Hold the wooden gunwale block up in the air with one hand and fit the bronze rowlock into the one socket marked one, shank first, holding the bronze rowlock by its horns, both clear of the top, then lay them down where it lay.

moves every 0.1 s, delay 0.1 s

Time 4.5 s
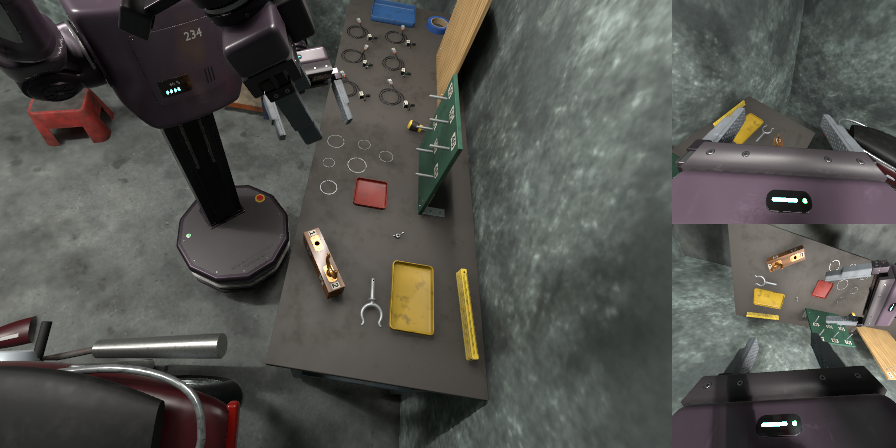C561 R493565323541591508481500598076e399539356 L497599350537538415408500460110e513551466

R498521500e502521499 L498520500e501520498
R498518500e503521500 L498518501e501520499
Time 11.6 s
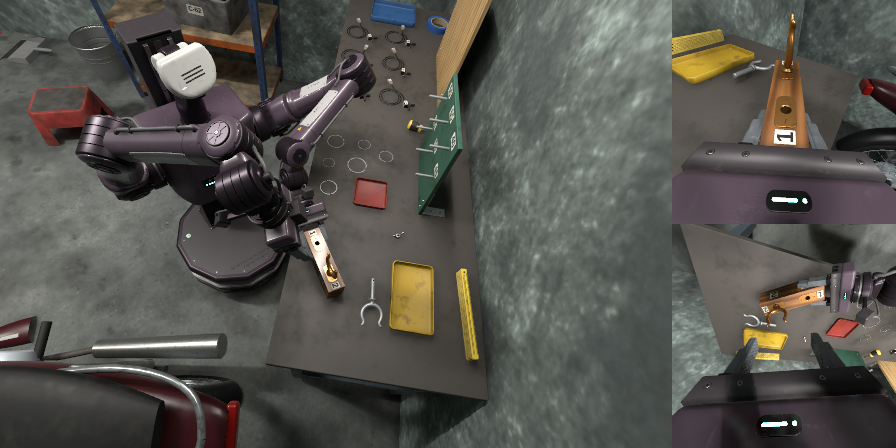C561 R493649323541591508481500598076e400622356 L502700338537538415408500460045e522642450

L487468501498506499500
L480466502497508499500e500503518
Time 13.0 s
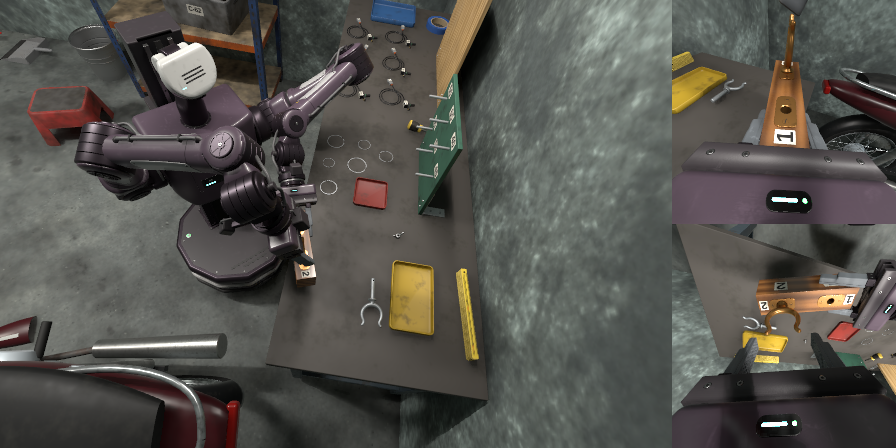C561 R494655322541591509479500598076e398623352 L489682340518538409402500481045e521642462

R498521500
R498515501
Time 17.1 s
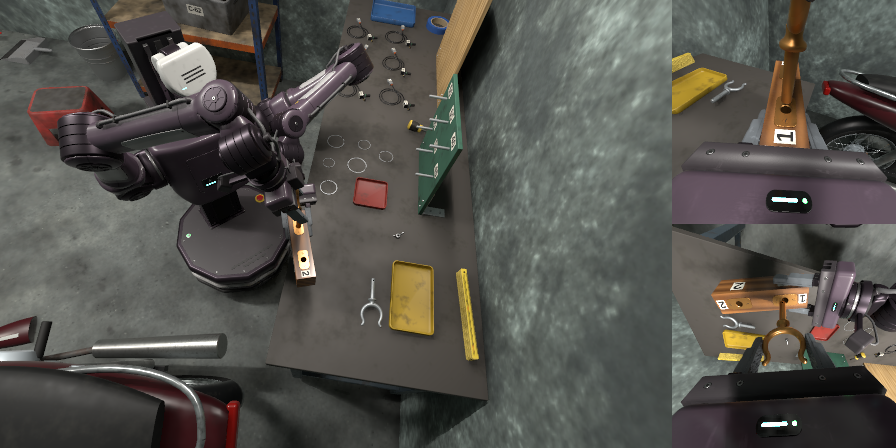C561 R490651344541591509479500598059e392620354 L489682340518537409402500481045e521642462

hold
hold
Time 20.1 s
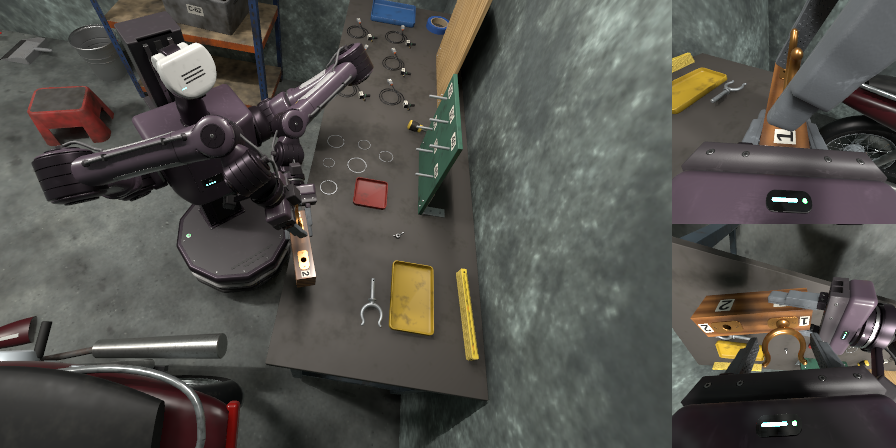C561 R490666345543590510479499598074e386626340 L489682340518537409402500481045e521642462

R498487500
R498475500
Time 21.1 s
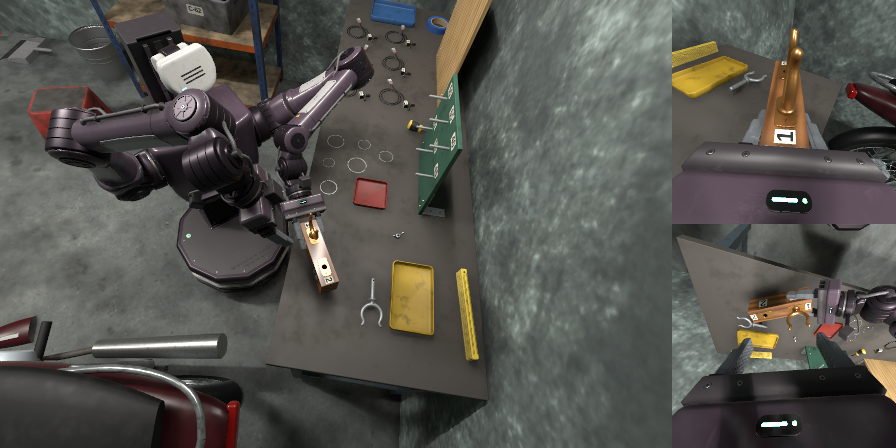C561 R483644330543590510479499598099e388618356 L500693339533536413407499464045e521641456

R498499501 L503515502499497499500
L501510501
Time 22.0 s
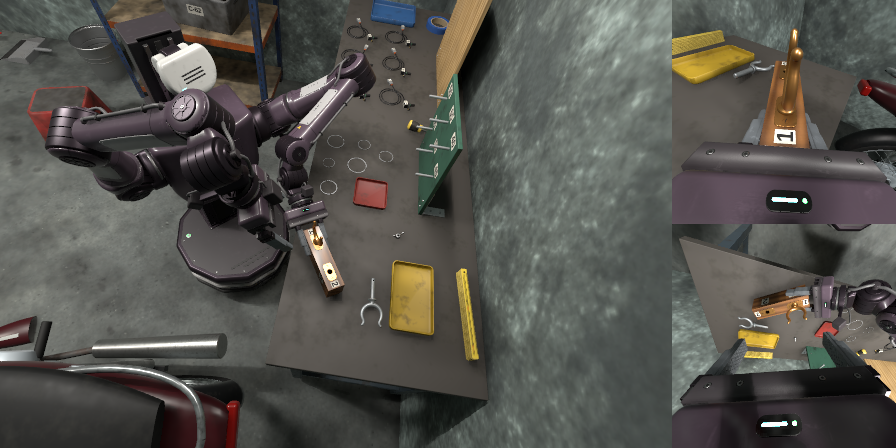C561 R482644330543590510479499598110e388618356 L502700339536537415408499461045e522642451

L499497500
hold
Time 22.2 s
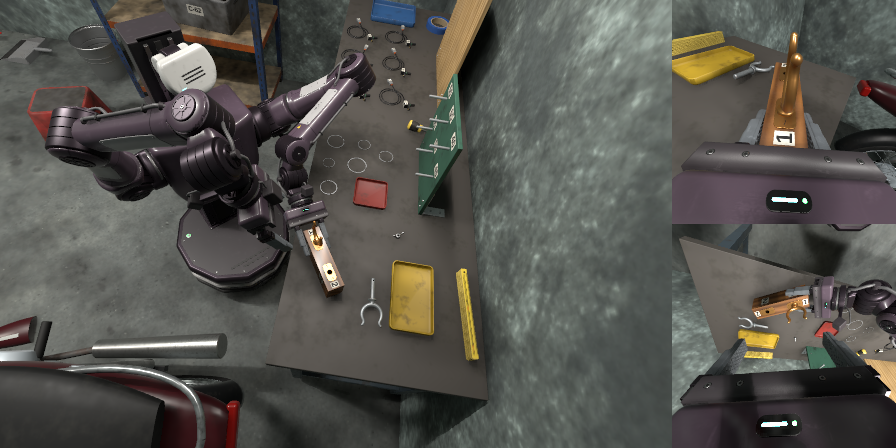C561 R482644330543590510479499598110e388618356 L502699339536536414408499461057e522642451

R499500500
L498499502500500500540
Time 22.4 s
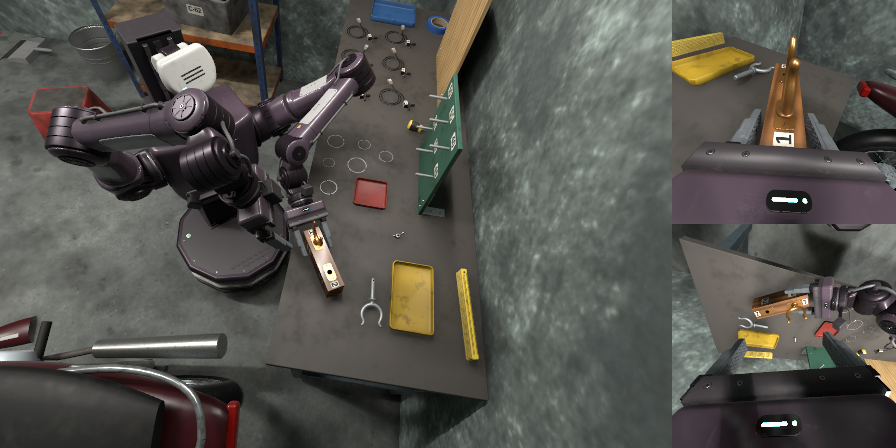C561 R482644330543590510479499598110e388618356 L502699339537536414408499461064e522642451

L495490506500503500540
L493479511500506500532
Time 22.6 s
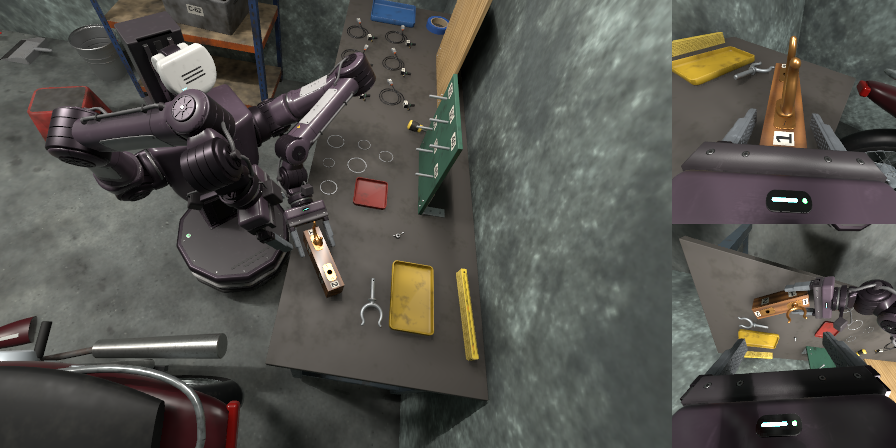C561 R482644330543590510479499598110e388618356 L502699339536536414408499461078e522642451

L491469520501509500500
L490464525500511500500e504528551
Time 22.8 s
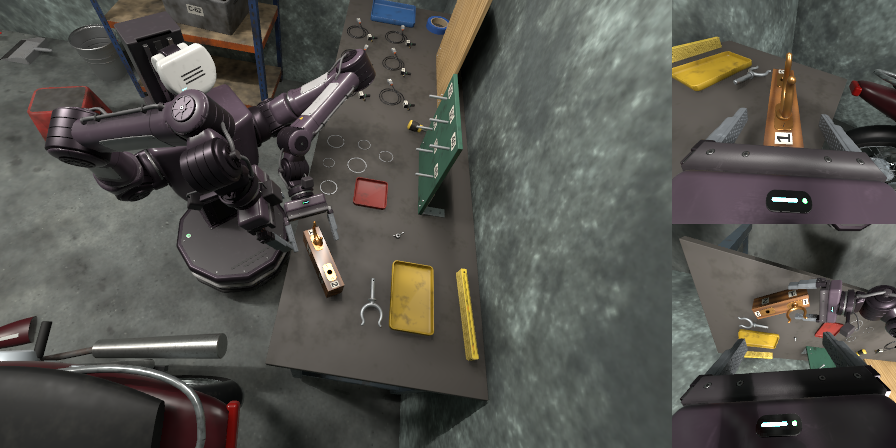C561 R482644330543590510479499598110e388618356 L500693343531536412406499466104e523644458

L493473519500508500500e507529534
L497487511500504500500e507523513
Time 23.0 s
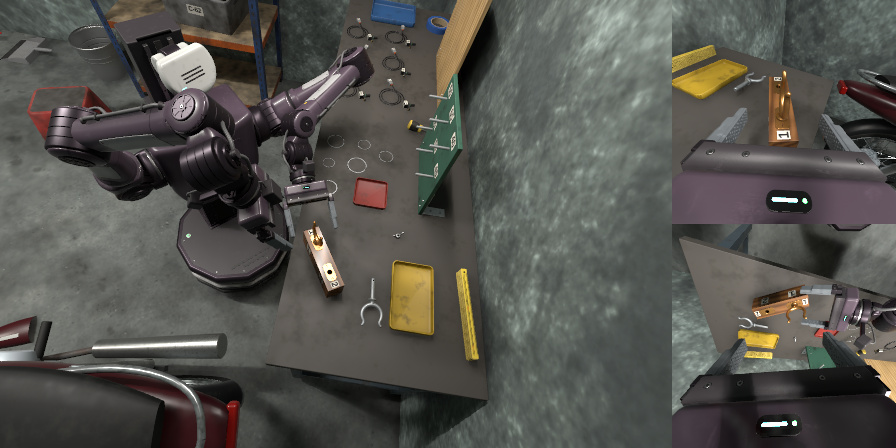C561 R482644330543590510479499598110e388618356 L499687347525536410404499472104e524650470

L495493505501503500500e512525500
L496492505500503500500e515533493
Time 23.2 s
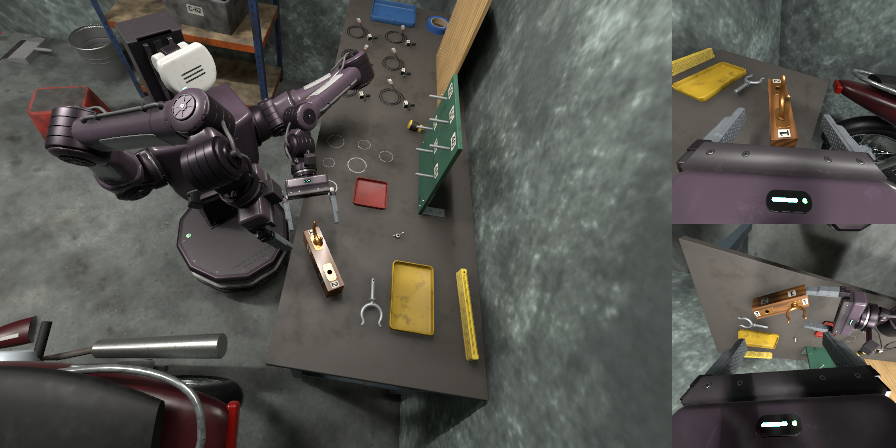C561 R482644330543590510479499598110e388618356 L498684350522536410403499476110e525655474

L499492507500502500500e515535492
L500492507500502499500e512531492
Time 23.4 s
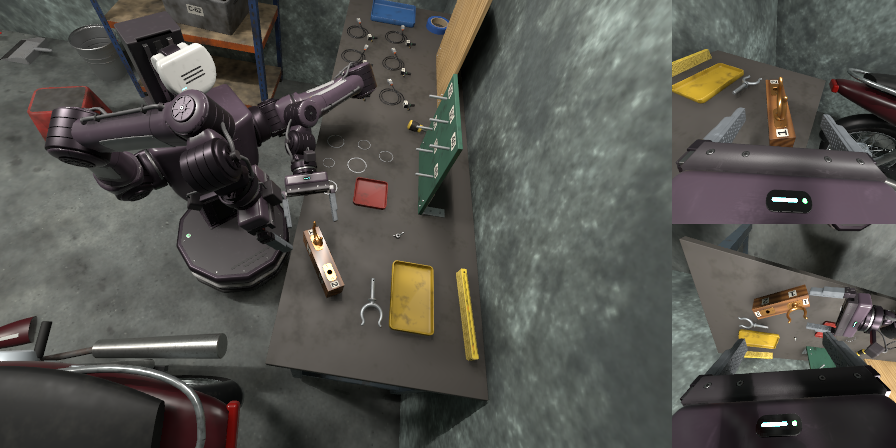C561 R482644330543590510479499598110e388618356 L498682351520537409402499478110e529662472

L499491507e509524494
L499491507500502500500e503515500
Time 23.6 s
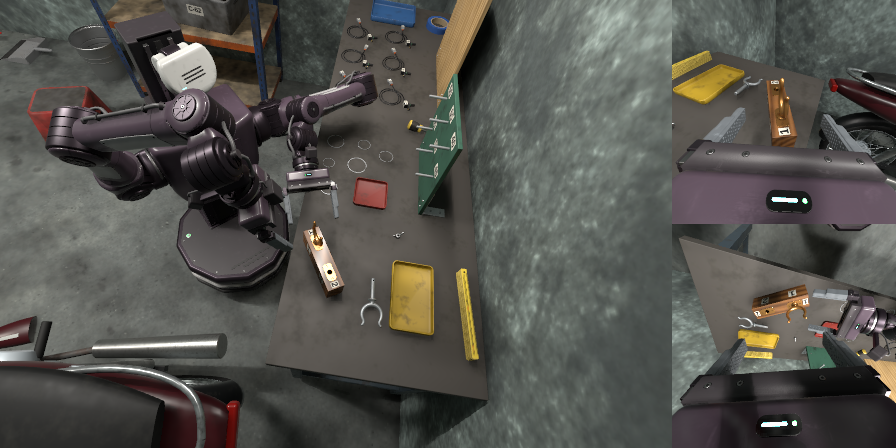C561 R482644330543590510479499598110e389618356 L498680353519537409402500480110e531669471

L498490507500502500500e500507507
L497487509499503500500e497505511
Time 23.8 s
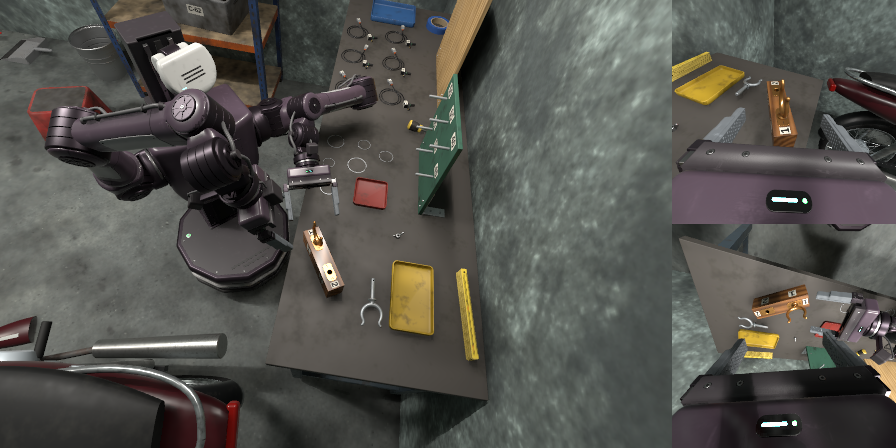C561 R482644330543590510479499598110e388618356 L498679355517537409402500481110e532672471

L497485512500504500500e496505514
L498490509500503500500e497505509
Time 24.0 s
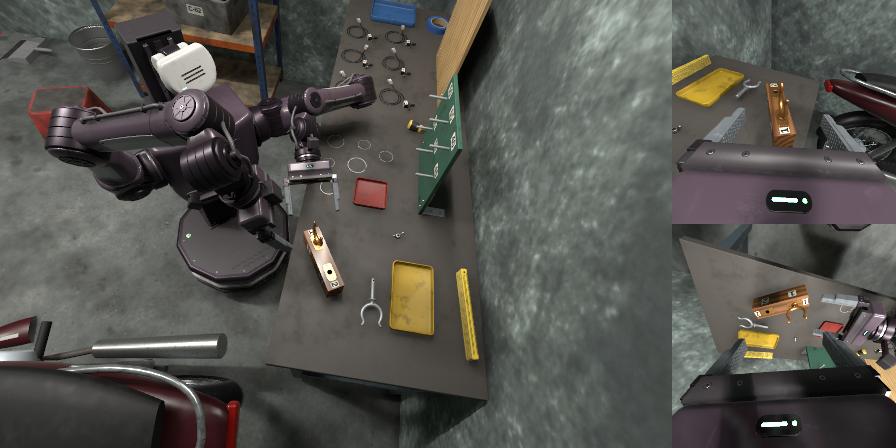C561 R482644330543590510479499598110e388618356 L498677356516536408401500483110e532673473

Le500503503
hold
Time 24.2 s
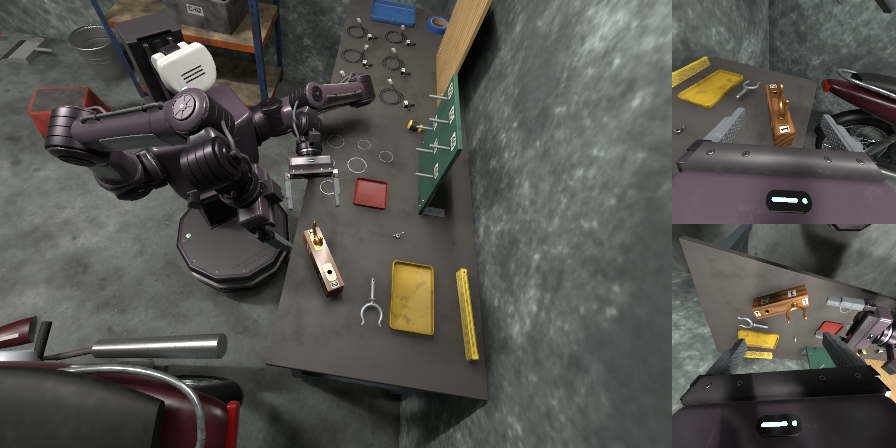C561 R482644330543590510479499598110e388618356 L498674359513537408401500485110e531675476

hold
hold
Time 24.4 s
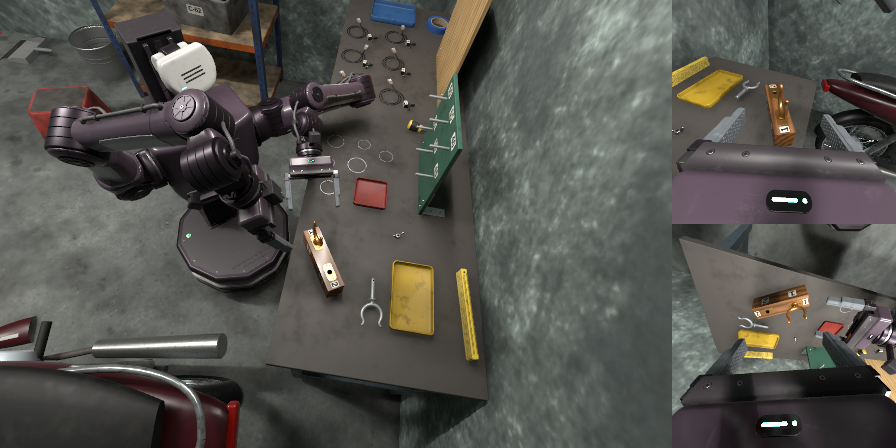C561 R482644330543590510479499598110e388618356 L498674358513537408401500486110e531675476

hold
hold
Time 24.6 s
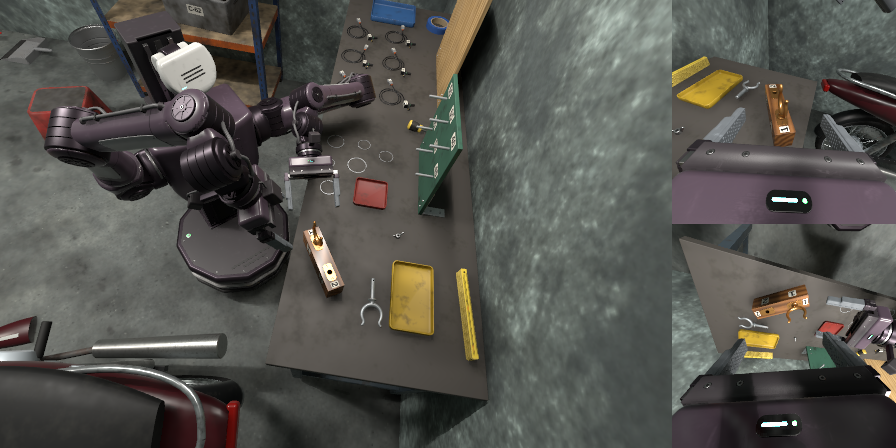C561 R482644330543590510479499598110e388618356 L498674358513537408401500486110e531675476

hold
hold
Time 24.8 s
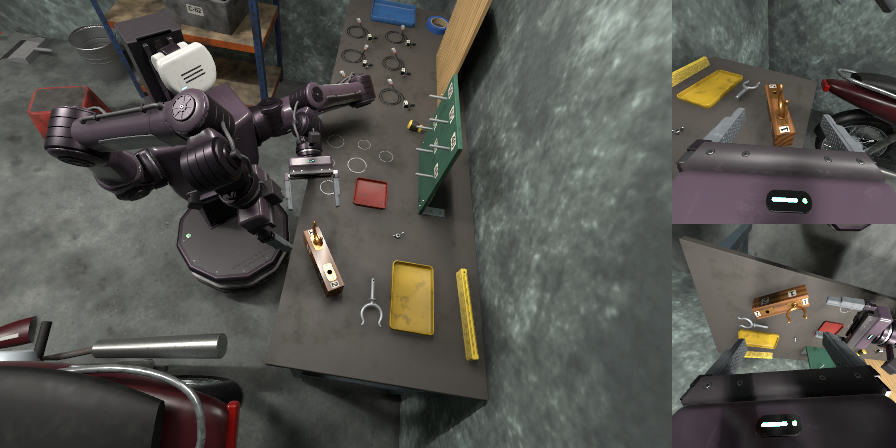C561 R482644330543590510479499598110e388618356 L498674358513536408401500486110e531675476

hold
hold
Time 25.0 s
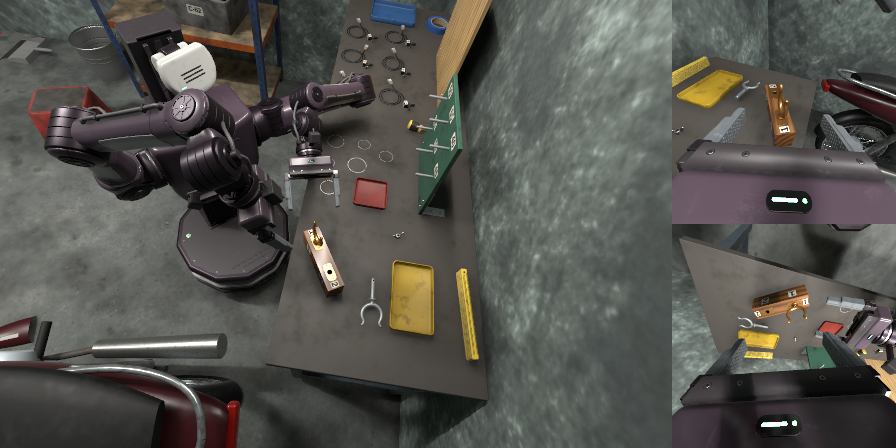C561 R482644330543590510479499598110e388618356 L498674358513536408401500486110e531675476

done
